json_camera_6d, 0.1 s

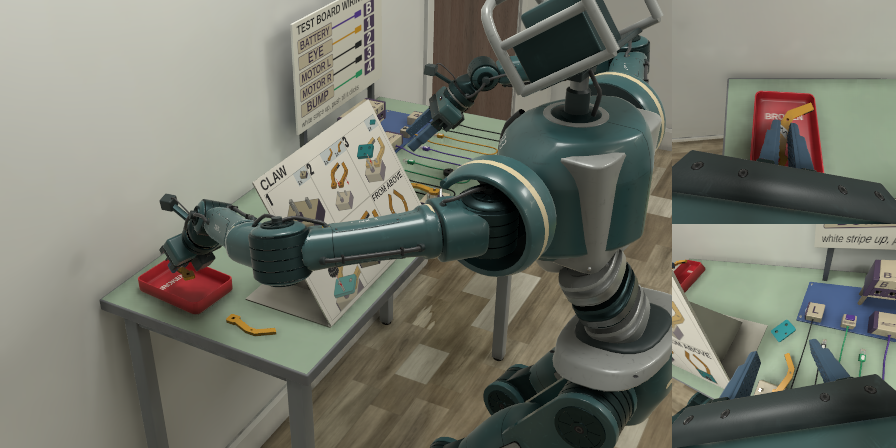R 172 -193 2017, -69 62 38, 3 -50 87, 69. L -301 76 1733, -44 41 80, 73 -36 58, 12. Base. Camera 999, -3 -86 -50
{"right": {"position": [0.172, -0.193, 2.017], "rotation": [-0.726, -0.605, -0.327, 0.028, -0.501, 0.865], "gripper": 0.069}, "left": {"position": [-0.301, 0.076, 1.733], "rotation": [-0.530, -0.837, 0.139, 0.727, -0.364, 0.582], "gripper": 0.012}, "base": [0.000, 0.000, 0.000]}

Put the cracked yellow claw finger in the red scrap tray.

{"right": {"position": [0.172, -0.193, 2.017], "rotation": [-0.726, -0.605, -0.327, 0.028, -0.501, 0.865], "gripper": 0.068}, "left": {"position": [-0.297, 0.097, 1.746], "rotation": [-0.535, -0.833, 0.145, 0.726, -0.365, 0.582], "gripper": 0.000}, "base": [0.000, 0.000, 0.000]}
